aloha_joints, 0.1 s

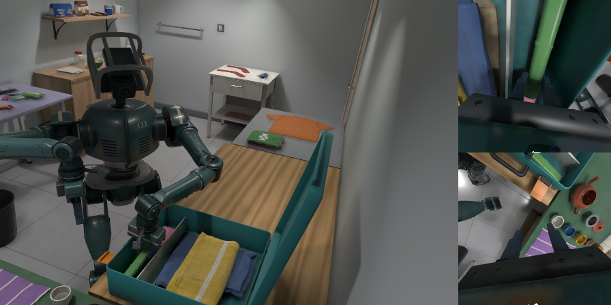R joints 112 50 -96 112 -78 91 -28, 431 -194 1003, 11 2 -99, 99 0 11, 50. L joints 81 8 -87 72 -89 93 18, 471 -11 838, -18 -2 -98, -70 -70 14, 29. Torso joints 321. Base. Camera 1319 -182 1646, -79 42 -45, 42 90 9
[1.415, 0.142, -1.511, 1.255, -1.560, 1.616, 0.315, 0.26, 1.959, 0.868, -1.668, 1.950, -1.358, 1.594, -0.496, 0.46, 0.321, 0.000, 0.000, 0.000]

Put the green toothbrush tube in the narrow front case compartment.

[1.409, 0.142, -1.515, 1.254, -1.565, 1.609, 0.313, 0.22, 1.959, 0.868, -1.668, 1.950, -1.358, 1.594, -0.496, 0.46, 0.321, 0.000, 0.000, 0.000]
